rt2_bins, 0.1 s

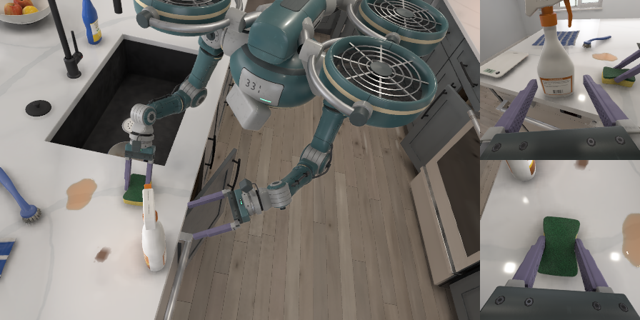R 410 -223 259, 55 24 -80, 41 -91 0, 49. L 458 16 372, 64 -70 -30, -74 -67 0, 80. Camera 807 208 1131, -60 -19 -77, -47 87 15

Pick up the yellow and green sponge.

0 130 126 133 128 128 128 111 128 128 128 128 128 128 0
